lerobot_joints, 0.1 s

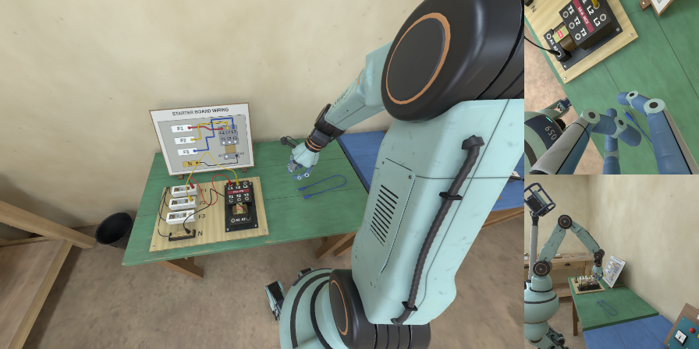R joints 21 15 119 32 47 29, 391 -61 174, 7 34 -94, 31 -90 -30, 26, tips 0 28 102, 15 8 147, -15 8 147. Torso joints 277. Base. Head -20 53. Camera 42 185 718, 56 -20 -80, -34 -94 0
{"j1.pos": 20.7, "j2.pos": 14.8, "j3.pos": 118.8, "j4.pos": 31.7, "j5.pos": 46.9, "j6.pos": 28.6, "grip.pos": 18, "thumb_x.pos": 0.0, "thumb_y.pos": 28.2, "thumb_z.pos": 102.4, "index_x.pos": 15.2, "index_y.pos": 8.2, "index_z.pos": 146.7, "middle_x.pos": -15.2, "middle_y.pos": 8.4, "middle_z.pos": 146.6, "t1.pos": 276.5, "forward.pos": 0.0, "left.pos": 0.0, "turn_left.pos": 0.0, "pan.pos": -19.8, "tilt.pos": 53.1}

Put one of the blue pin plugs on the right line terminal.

{"j1.pos": 28.7, "j2.pos": 23.4, "j3.pos": 111.9, "j4.pos": 34.5, "j5.pos": 54.6, "j6.pos": 23.3, "grip.pos": 18, "thumb_x.pos": 0.0, "thumb_y.pos": 28.2, "thumb_z.pos": 102.3, "index_x.pos": 15.0, "index_y.pos": 8.0, "index_z.pos": 146.2, "middle_x.pos": -14.9, "middle_y.pos": 8.3, "middle_z.pos": 146.4, "t1.pos": 276.5, "forward.pos": 0.0, "left.pos": 0.0, "turn_left.pos": 0.0, "pan.pos": -19.8, "tilt.pos": 53.1}
